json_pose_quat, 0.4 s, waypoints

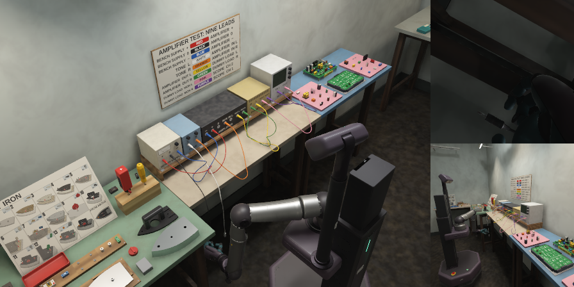R 466 311 442, 71 -67 -23, 68 73 0, 21, tips 16 22 106, 17 72 108, 7 43 74, -10 40 66, -22 39 60. Base. Camera -492 981 2113, 60 -47 -65, -65 -75 -6
{"arm": {"position": [0.466, 0.311, 0.442], "rotation": [0.577, 0.289, 0.729, -0.229], "gripper": 0.021, "thumb": [0.016, 0.022, 0.106], "index": [0.017, 0.072, 0.108], "middle": [0.007, 0.043, 0.074], "ring": [-0.010, 0.040, 0.066], "little": [-0.022, 0.039, 0.060]}, "base": [0.000, 0.000, 0.000]}

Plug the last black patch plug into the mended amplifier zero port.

{"arm": {"position": [0.471, 0.307, 0.439], "rotation": [0.579, 0.294, 0.726, -0.225], "gripper": 0.013, "thumb": [0.017, 0.027, 0.106], "index": [0.018, 0.067, 0.108]}}
